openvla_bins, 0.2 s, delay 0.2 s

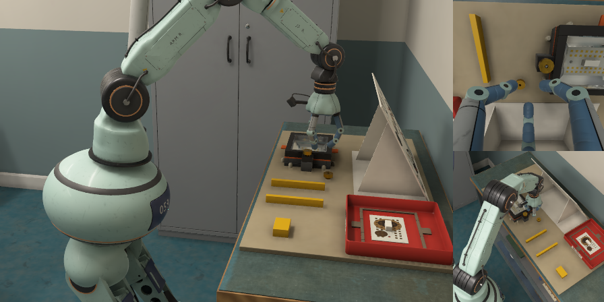R 271 -25 1580, -2 94 34, 65 -25 72, 40, tips 0 -28 147, 24 14 147, -24 14 146. Base. Camera 617, 1 -94 -33

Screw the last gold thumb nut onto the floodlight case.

132 129 124 128 57 102 72 128 128 128 128 128 128 128 128 128 128 128 128
